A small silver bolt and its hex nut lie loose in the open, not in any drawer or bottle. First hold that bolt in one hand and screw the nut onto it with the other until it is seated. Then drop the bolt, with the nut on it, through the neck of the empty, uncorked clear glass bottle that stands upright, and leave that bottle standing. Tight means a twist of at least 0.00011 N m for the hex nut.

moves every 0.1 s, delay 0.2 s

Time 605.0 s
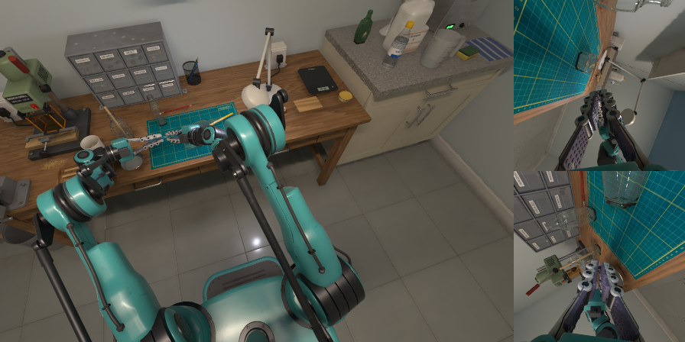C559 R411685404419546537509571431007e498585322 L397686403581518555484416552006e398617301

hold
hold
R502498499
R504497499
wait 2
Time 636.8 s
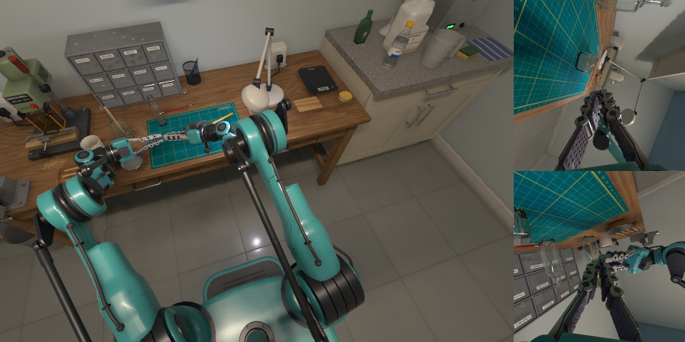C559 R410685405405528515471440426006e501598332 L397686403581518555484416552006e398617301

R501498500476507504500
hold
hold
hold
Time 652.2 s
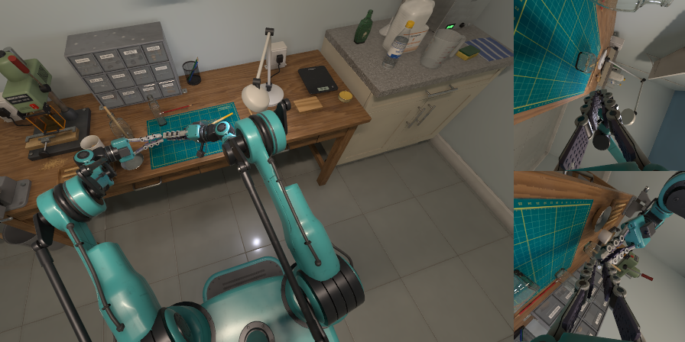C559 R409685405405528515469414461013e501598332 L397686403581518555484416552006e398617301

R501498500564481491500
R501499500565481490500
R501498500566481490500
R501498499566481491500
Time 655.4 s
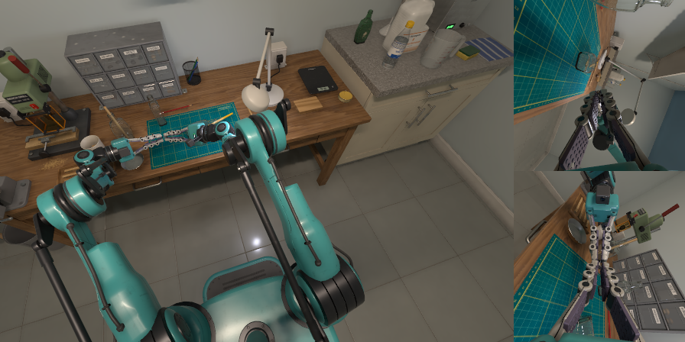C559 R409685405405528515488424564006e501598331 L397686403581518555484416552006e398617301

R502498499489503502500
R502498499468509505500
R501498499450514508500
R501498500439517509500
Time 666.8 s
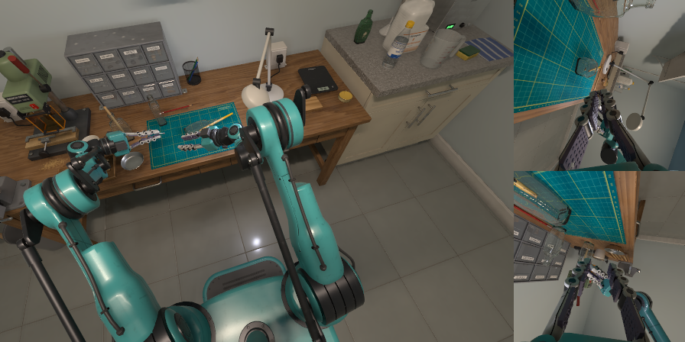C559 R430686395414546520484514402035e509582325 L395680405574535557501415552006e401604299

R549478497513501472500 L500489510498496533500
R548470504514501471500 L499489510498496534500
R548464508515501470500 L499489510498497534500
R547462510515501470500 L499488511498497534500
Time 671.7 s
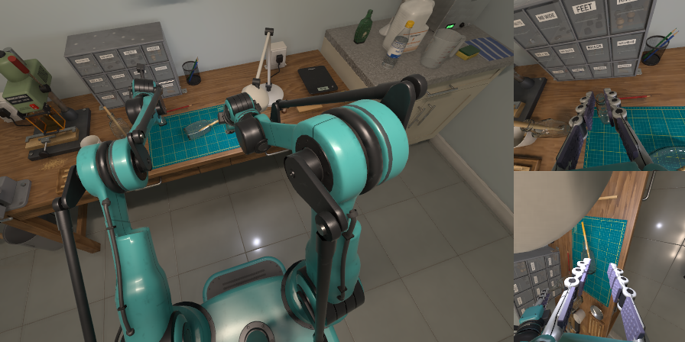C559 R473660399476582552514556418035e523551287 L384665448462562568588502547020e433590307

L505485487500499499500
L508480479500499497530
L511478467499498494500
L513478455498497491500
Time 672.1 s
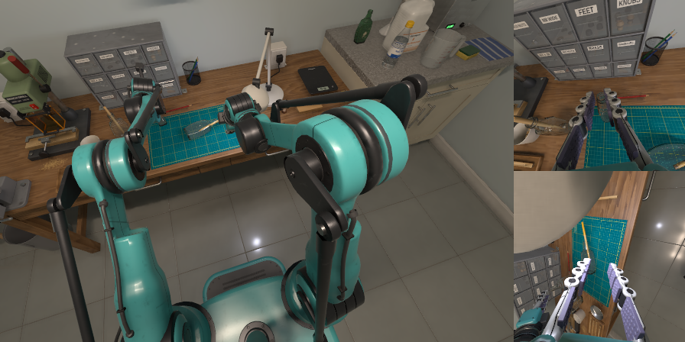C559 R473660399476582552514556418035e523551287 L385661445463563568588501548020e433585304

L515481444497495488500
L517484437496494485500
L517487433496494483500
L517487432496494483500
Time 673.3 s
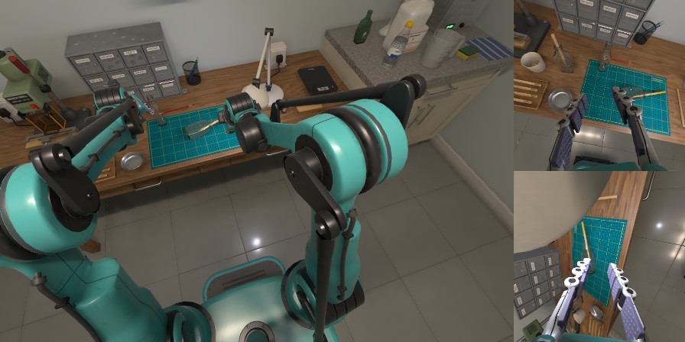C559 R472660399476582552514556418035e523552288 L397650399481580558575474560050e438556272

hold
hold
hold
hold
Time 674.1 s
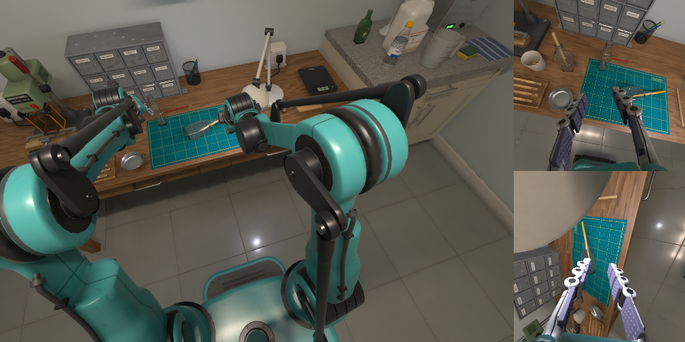C559 R472660399476582552514556418035e523551288 L397650399481580557575474561050e438556272

done
